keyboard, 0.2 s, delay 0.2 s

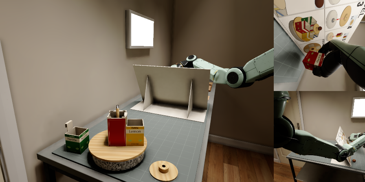R 148 245 1118, -62 59 52, -64 0 -76, 53, tips 19 19 149, 31 91 150, 9 91 150, -14 49 71. Base. Camera 375, 0 26 97, 100 0 0

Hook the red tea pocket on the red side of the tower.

> d7 r37 s21 e2 x15 ring 0 1 0
